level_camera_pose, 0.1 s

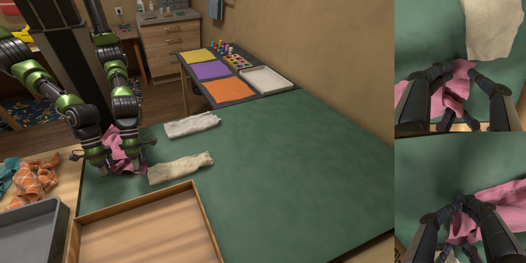R -361 576 390, -3 100 8, -31 -8 95, 0, tips 0 -6 145, 12 0 146, -12 5 148. L -241 568 410, -1 100 3, 13 3 -99, 26, tips 0 22 146, 12 -21 147, -12 -20 147. Base. Camera 600, -3 70 72, 100 4 0
R410644348497600508469492595000t500500500i500500500m500500500 L440642352499600503513503401026t500500500i500500500m500500500 B500500500

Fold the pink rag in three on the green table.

R410644347t500527482i500480488m500474485 L440644352499600503513503401026
